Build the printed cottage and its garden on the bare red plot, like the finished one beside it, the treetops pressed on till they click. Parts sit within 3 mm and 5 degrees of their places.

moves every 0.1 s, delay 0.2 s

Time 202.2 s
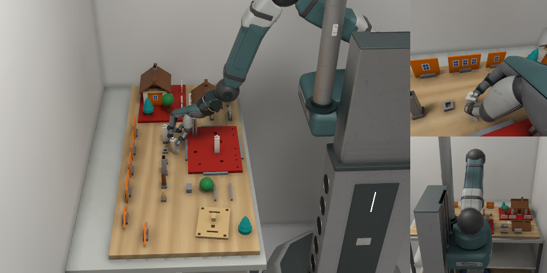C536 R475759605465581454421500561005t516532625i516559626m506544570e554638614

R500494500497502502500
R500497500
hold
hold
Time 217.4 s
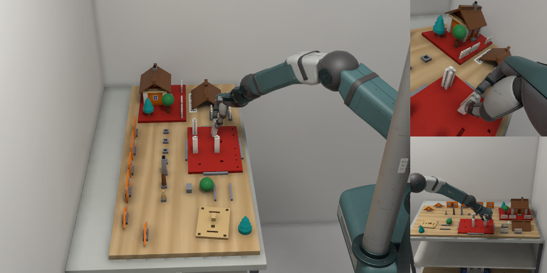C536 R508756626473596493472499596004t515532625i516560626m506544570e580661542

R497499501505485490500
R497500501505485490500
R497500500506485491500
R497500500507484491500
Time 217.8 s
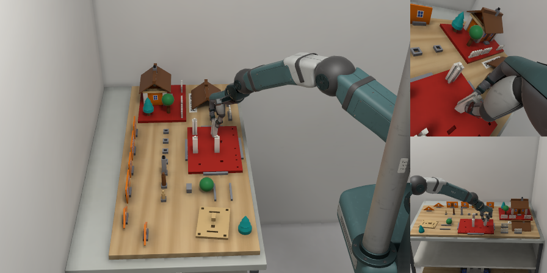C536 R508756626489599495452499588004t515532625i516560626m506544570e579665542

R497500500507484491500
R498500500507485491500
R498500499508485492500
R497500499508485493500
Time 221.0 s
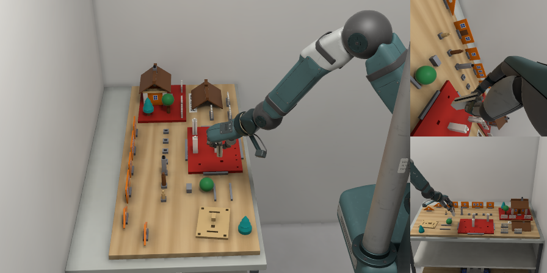C536 R510737565496584554400494503004t516533625i516560625m506544569e583622511

R503500459499494501500
R501501482
hold
hold
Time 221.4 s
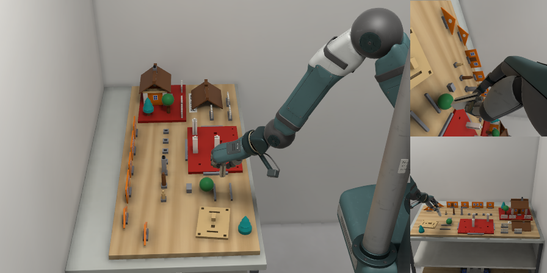C536 R512737545490584553401492493004t516533625i516560625m506544569e585617502

hold
hold
R500493479495500500500
R501488457490500500500
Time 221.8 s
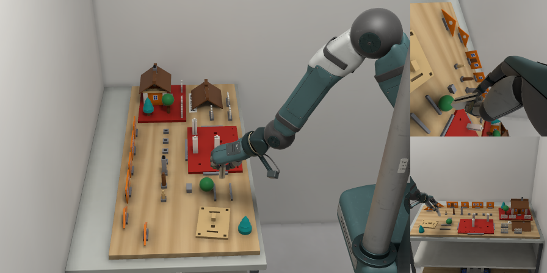C536 R512738545490584552401492493004t516533625i516560625m506544569e585617501

R503489441487500500500
R503495437486500499500
R502499436485500498500
R502500438486499498500
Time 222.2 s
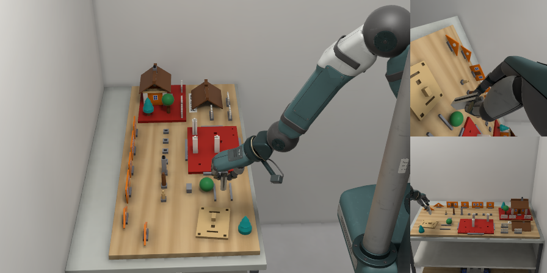C536 R513734527489591541401491494004t516533625i516560625m506544569e588613495

R501500458491499498500
R500500481
hold
hold
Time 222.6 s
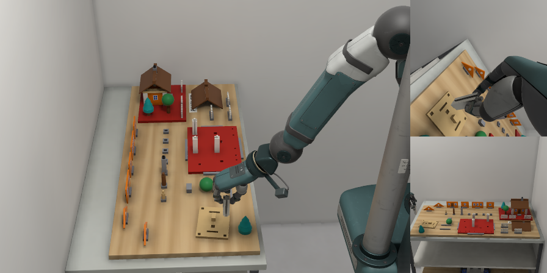C536 R513734507492596527400493494004t516533625i516560625m506544569e591610487

hold
hold
hold
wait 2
B501500500
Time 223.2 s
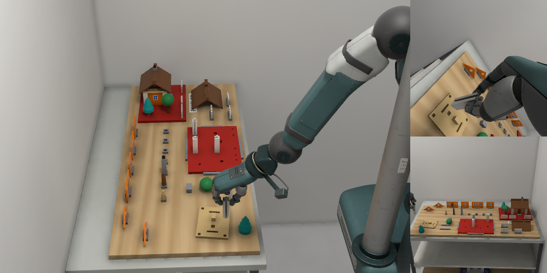C536 R513734507492596526400493494004t516533625i516560625m506544569e591610487

B507500500
R500500500 B516500500
R500500501 B526500500
B535500500
B543500501
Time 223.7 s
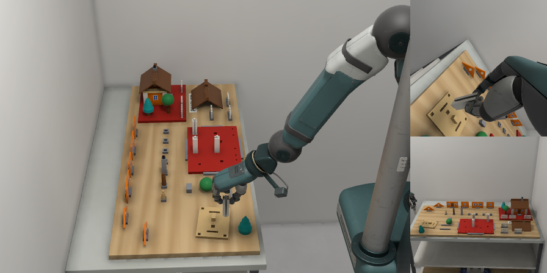C536 R513734509492596526400493494004t516533625i516560625m506544569e591610489

B551500501
B557500501
B562500501
B567500501
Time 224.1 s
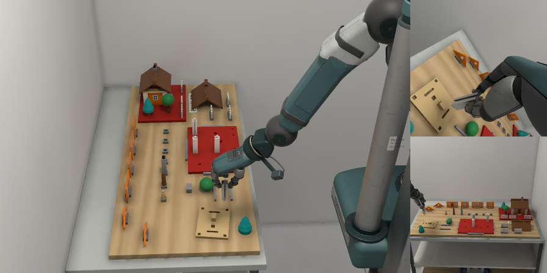C536 R512734526492596526400493494004t516533625i516560625m506544569e591610506

B571500501
B574500501
B575500501
B575500501
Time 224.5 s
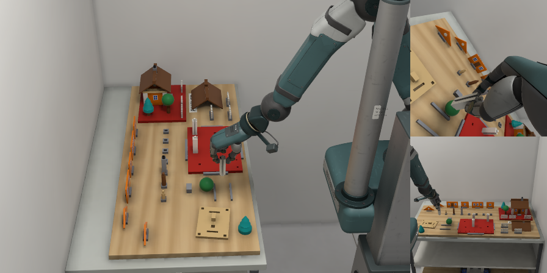C536 R512734552492596526400493494004t516533625i516560625m506544569e590610533

B574500501
B572500501
B569500501
Rt499504499 B565500501
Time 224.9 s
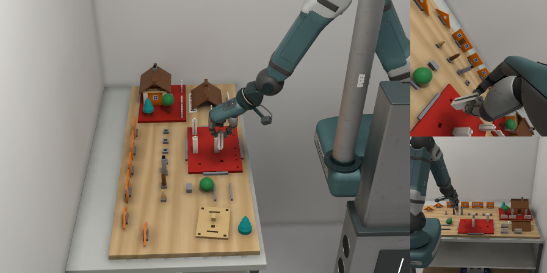C536 R511734583492596526400493494004t516533625i516560625m506544569e589610563

B560500501
B553500501
B546500501
B538500501
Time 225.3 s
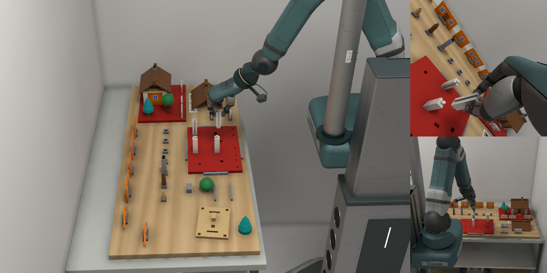C536 R510734609492596526400493493004t515533624i516560625m506544569e588610590

B530500500
B521500500
B512500500
hold
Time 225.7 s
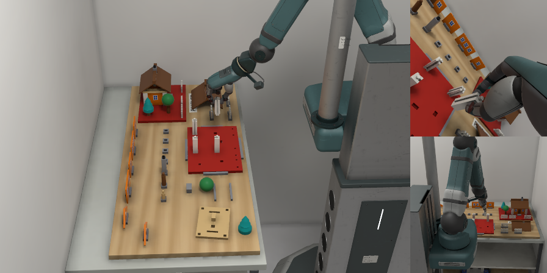C536 R509734626492596526400493493004t515533624i516560625m506544569e587610606

hold
hold
hold
hold
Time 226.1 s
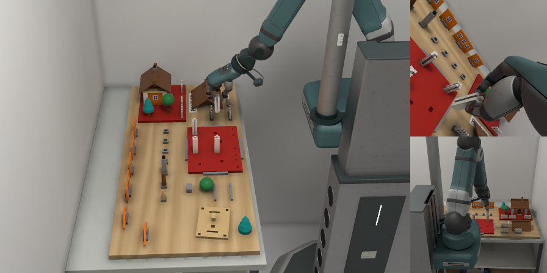C536 R509734628491596526400493493004t515533624i516560625m506544569e587610609

hold
hold
R499526502499502501500
R498550503498503501500
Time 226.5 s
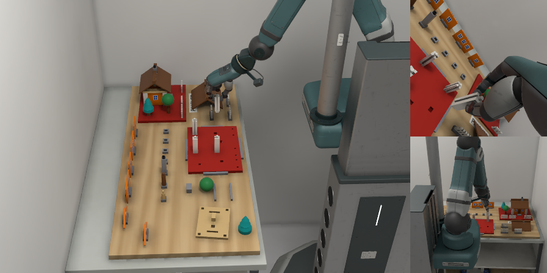C536 R509734628491596526400493493004t515533624i516560625m506544569e587610609

R497557503498503501500
R498543502498502501500
R501524501t501504499
hold
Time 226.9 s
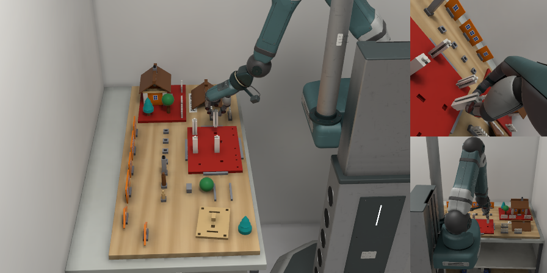C536 R508752629491597524400492497004t515533624i516560625m506544569e574619613

hold
R500499500500500500500
hold
hold
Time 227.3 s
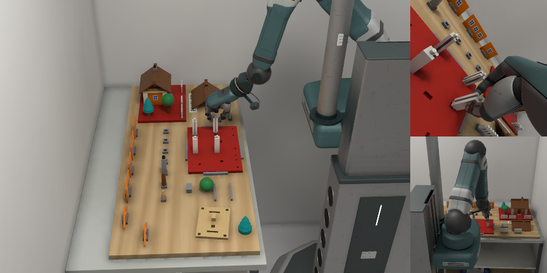C536 R508756630491597524400491498004t515533624i516560625m506544569e569623614

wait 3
R501500500501499500500
R501501500
R500503500
R500505500
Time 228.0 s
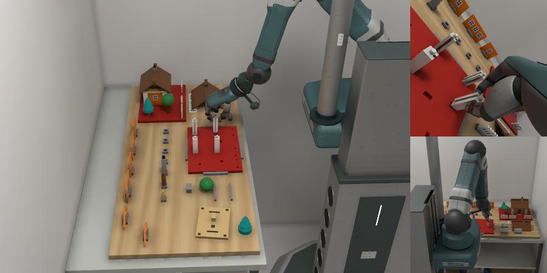C536 R508756630491597524400491497004t515533624i516560625m506544569e569623614

hold
hold
hold
R500502500
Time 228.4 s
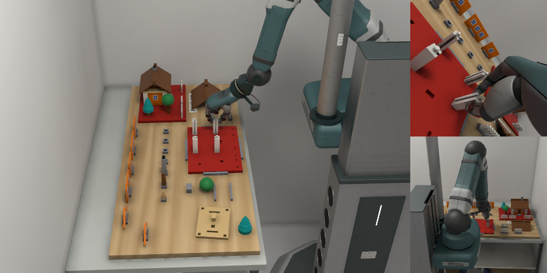C536 R508757630491597524400492497004t515533624i516560625m506544569e568624614

R500505500
R500505500
hold
R500500500
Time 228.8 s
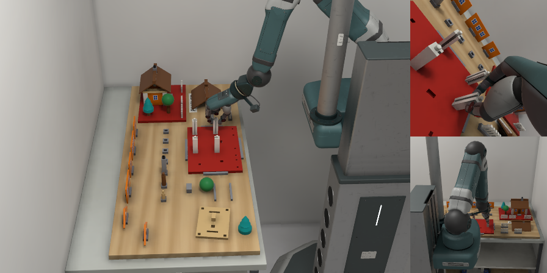C536 R508758630491597524400491497004t515533624i516560625m506544569e568625615

hold
Rt501502499
Rt500501500i500499500
R500499500t500499500i500501500
Rt500497500i500503500
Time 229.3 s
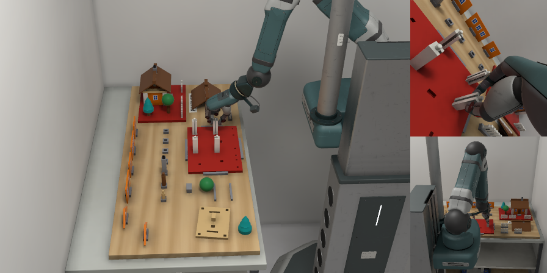C536 R508758630491597524400491497004t515533624i516560625m506544569e567625615

R500498500t500495500i500505500
Rt500494500i500506500m500500502
R501496500t500496500
R501483500m500500502
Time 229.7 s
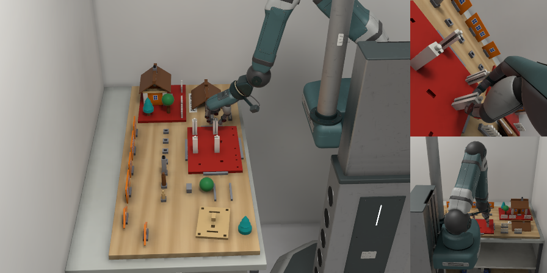C536 R508758630491597524400491497007t515531624i516562626m506544569e567625615

R500471500i499501500m500500502
R500476500m500500502
Rm500500502
hold
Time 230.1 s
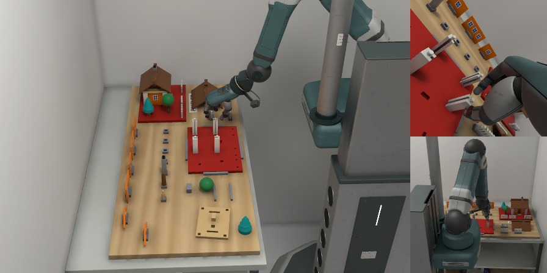C536 R508752630491597524400491497014t515526624i516567626m506544572e572621613

hold
Rm500500501
Rt500496501i500505501m500500505
Rt500485502i501517502m499501521
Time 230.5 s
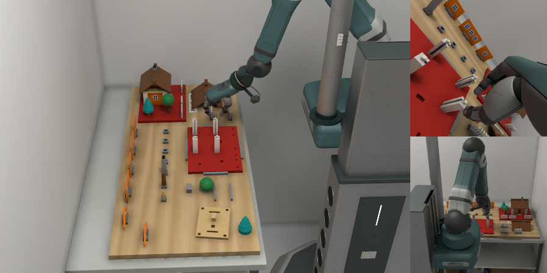C536 R508750630491597524400491497015t515526624i515568626m506544574e574619613

Rt500472501i504528501m497528544
Rt500468498i508530498m498551544
Rt500476496i506521496m501558526
Ri505510497m503535506
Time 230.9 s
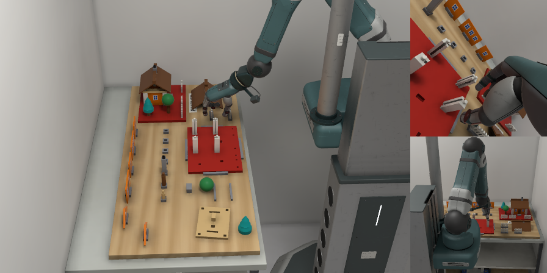C536 R508750630491597524400491497039t515512627i516585628m505547599e574619613

Rm502517500
hold
Rt500501501i501500500m500499501
R487496501t500518502i500490500m500488500
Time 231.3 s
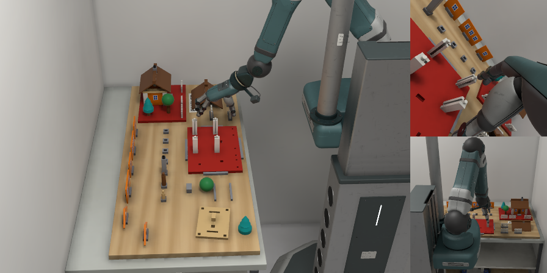C536 R508750630491597524400491497096t515488623i523603625m506603625e574619613

R467490501499499499500
R449490502499499498500i500492499m500489499
R441494502498499498500t500509499i500492499m500488500
R438498502498499498500t500511500i500489500m500488500
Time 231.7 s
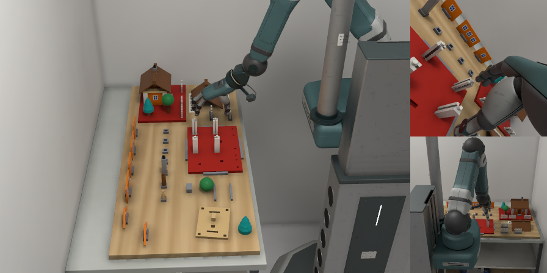C536 R502748630491597524400492496078t515501625i523593626m506595625e573620613

R438499501498500498500t500513500i500488500m500488500
R437500501498500498500t500511500i500488500m500488500
R437500501498500498500t500509500i500488500m500488500
R437500502498500499500t500509500i500488500m500488500
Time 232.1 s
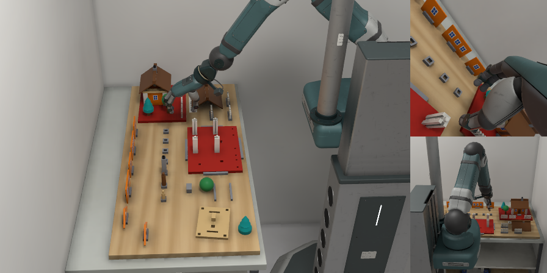C536 R478746631495598521400496495052t515514625i523582626m506581625e564628613

R438500502498500499500t500510500i500488500m500488500
R445508501499500499500t500509500i500494500m500495500
R455521501499500499500t500504500i500495500m500496500
R471523500t500501499
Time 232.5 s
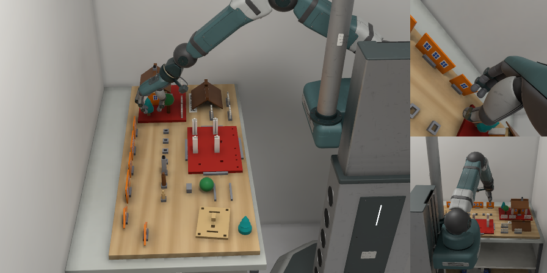C536 R452746632498598518400499496025t515526625i523567626m506566625e553644614

R487514500t500502499i500497499m500497499
Rt500503499m500499499
Rt500503500
hold
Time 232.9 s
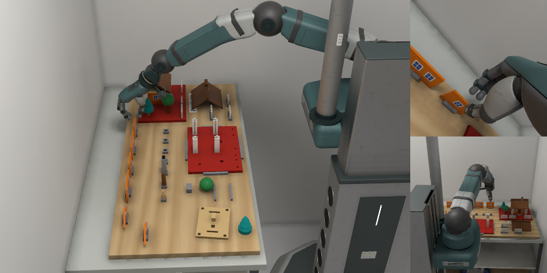C536 R439753632500599517400501496016t515531624i523562625m506562625e545660614

R500509500
R500522500
R500524500t500498501i500501501m500500501
R500514500
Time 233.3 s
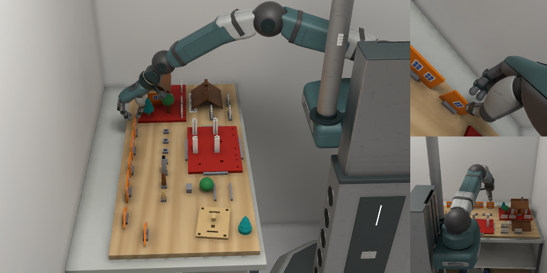C536 R439754632499599517400500496013t515533624i523561625m506562624e545661614

Rt500499500
hold
Rt500502500i500498500m500499500
Rt500505500i500494500m500495500
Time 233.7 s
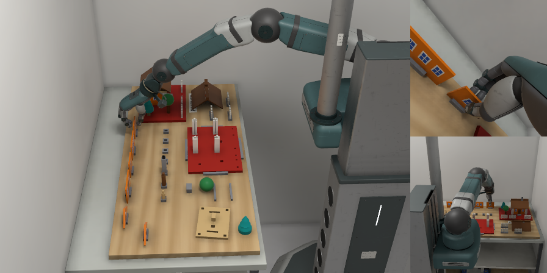C536 R439761632499599517400500496015t515532625i523562626m506562625e544665614

Rt500505500m500495500
Rt500505500i500494500m500495500
Rt500505500i500494500m500495500
Rt500505500i500494500m500495500
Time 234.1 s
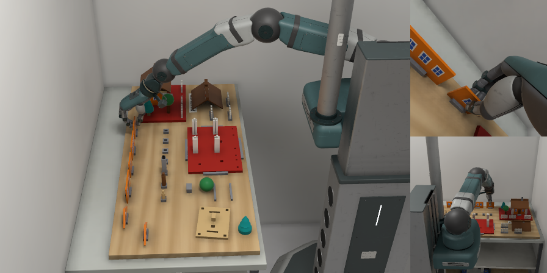C536 R439761632499599517400500496009t515535625i524558626m506559626e544665614

Rt500502499i500497499m500499499
Rt500506497i499497498m500499498
Ri499497498
R500493500t501507498i499496498m500497499
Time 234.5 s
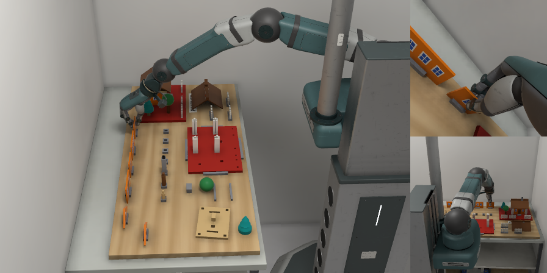C536 R439761632499599517400500496001t515538625i524553626m506554626e544665614

R500481500
R510476490500499500500
R526479474500497500500
R540487461500495500500
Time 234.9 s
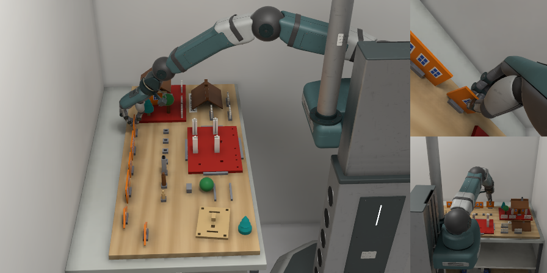C536 R439758632499599517400500496000t515538624i524553625m506554625e544663614

R546494455500493500500
R540508461500494499500
R528523471500496499500
R515525484500498499500
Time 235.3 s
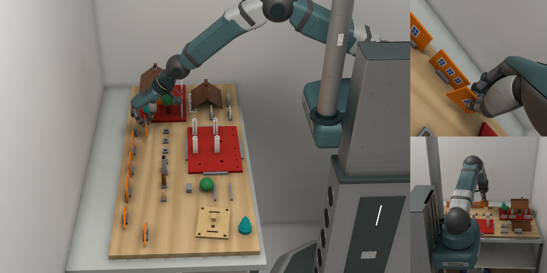C536 R453752619497598517401499489000t515538624i524553625m507554625e551645608

R506515493
hold
R500499499500500500500
hold
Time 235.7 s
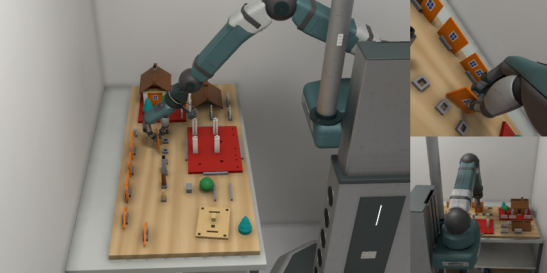C536 R460760611498599517401500485000t515538624i524553625m507554625e551644605

hold
R501502500502498502500
R501503499503496503500
R499504499500500502500
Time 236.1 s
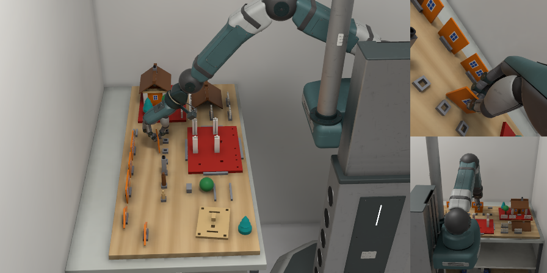C536 R460759611498599517401500485000t515538624i524553625m507554625e551644605

R498503500496506500500
R497502502491511499500
R496501502489514499500
R496501503488516500500
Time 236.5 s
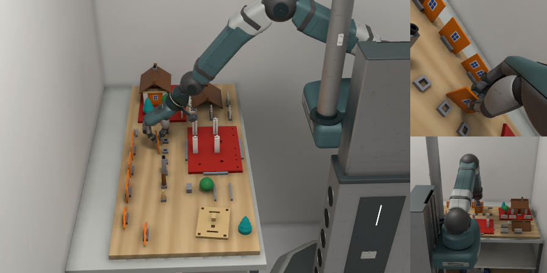C536 R460761611495598517401498486000t515538624i524553625m507554625e551645605

R496501503488516500500
R496500503489516501500
R496500503489515501500
R497501503489515502500
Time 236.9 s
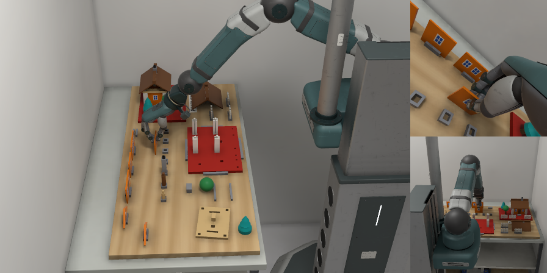C536 R458761611498600501400498507000t515538624i524553625m507554625e550646606

R498501503488516503500
R498501503488516504500
R498501504489515504500
R498501504489515505500
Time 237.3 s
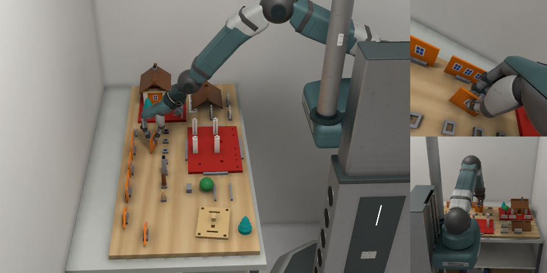C536 R457761612494599486404498529000t515538624i524553625m507554625e550647607

R499501504488515506500
R499502504488515506500
R499502504489514507500
R500502503489513508500
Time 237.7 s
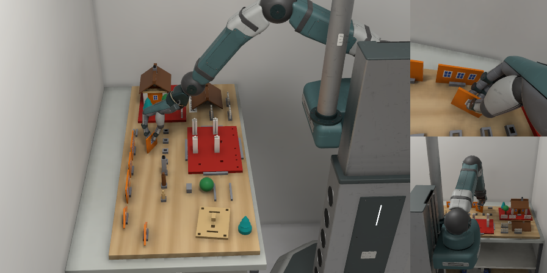C536 R456761613482595473413498550000t515538624i524553625m506554625e550647609

R500502503489513509500
R500502503488512510500
R501502503488512511500
R501502503489511512500
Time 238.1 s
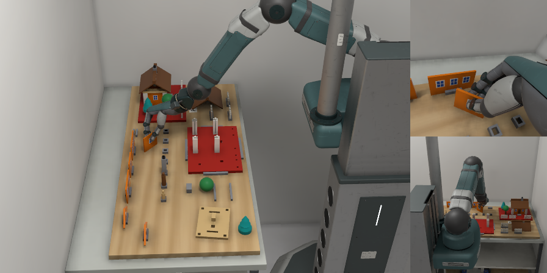C536 R455762614466586463424499565000t516538624i524553625m506554625e549648610

R501503503489510512500
R501503503489509513500
R501503503489509514500
R501504502489508515500
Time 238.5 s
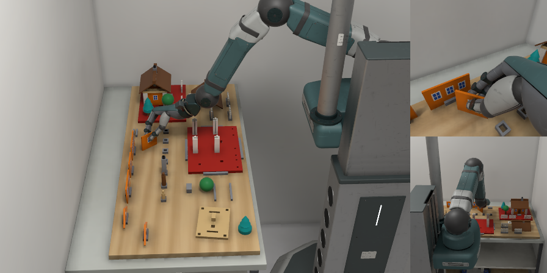C536 R454762615447573457436499577000t516538624i524553625m506554625e548651610

R501504502490507514500
R501502501493504509500
hold
R501500500500500501500
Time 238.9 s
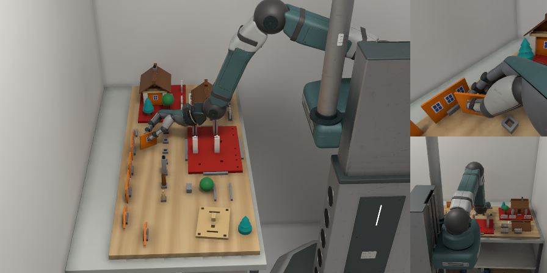C536 R454762615430554453445500583000t516538624i524553625m506554625e546657611

hold
hold
R500474500
R500450502
